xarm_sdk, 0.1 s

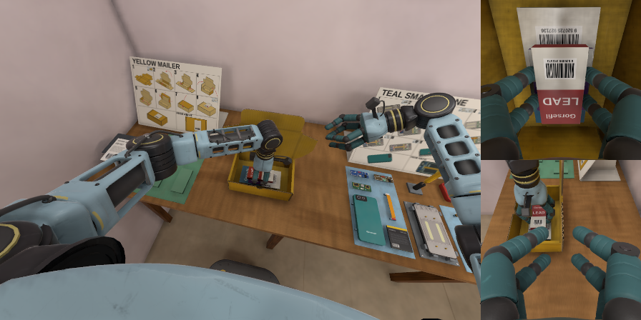R 555 -189 219, 1 82 -58, 100 -2 0, 25, tips 18 -21 131, 19 21 131, -19 21 131, -19 -20 131. L 480 7 34, -1 0 -100, -100 0 1, 46, tips 18 30 130, 19 -32 131, -19 -31 131, -19 31 131. Base. Head 12 55. Camera 125 13 629, 56 12 -82, 21 -98 0
right.set_servo_cartesian([555.0, -188.9, 219.3, -179.9, -54.7, 88.9])
right.set_gripper_position(192)
right.move_thumb(18.4, -20.7, 130.9)
right.move_index(18.6, 20.7, 131.1)
right.move_middle(-18.6, 20.6, 130.9)
right.move_ring(-18.6, -20.5, 130.8)
left.set_servo_cartesian([480.3, 7.2, 33.8, 179.7, -0.1, -89.9])
left.set_gripper_position(346)
left.move_thumb(18.5, 30.1, 130.4)
left.move_index(18.6, -31.6, 130.7)
left.move_middle(-18.6, -31.0, 130.7)
left.move_ring(-18.6, 30.8, 130.9)
base.move(0.0, 0.0, 0.0)
head.move(12.0, 55.0)

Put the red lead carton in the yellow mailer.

right.set_servo_cartesian([555.3, -188.8, 219.2, -179.9, -54.8, 88.9])
right.set_gripper_position(195)
right.move_thumb(18.4, -20.9, 130.8)
right.move_index(18.6, 21.1, 131.2)
right.move_middle(-18.6, 21.0, 131.0)
right.move_ring(-18.6, -20.8, 130.9)
left.set_servo_cartesian([480.0, 8.0, 32.2, 180.1, 0.1, -89.9])
left.set_gripper_position(233)
left.move_thumb(18.5, 20.1, 128.4)
left.move_index(18.6, -14.6, 126.7)
left.move_middle(-18.6, -15.0, 126.7)
left.move_ring(-18.6, 14.8, 126.9)
base.move(-0.1, 0.0, 0.0)
